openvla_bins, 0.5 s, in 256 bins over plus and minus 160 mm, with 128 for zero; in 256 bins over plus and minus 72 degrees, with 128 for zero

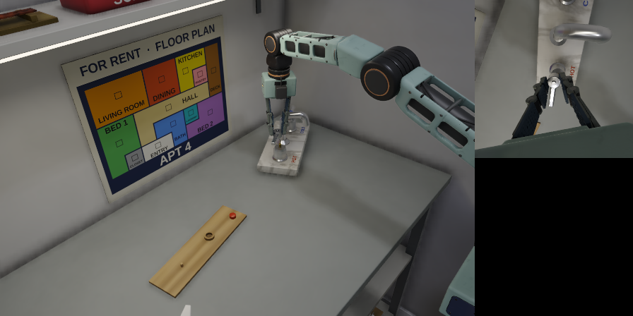R 129 -97 1196, 4 81 59, 100 -8 5, 27. Base. Camera 757, -6 -82 -57

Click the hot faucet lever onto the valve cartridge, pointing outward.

132 131 132 126 126 129 0 128 128 128
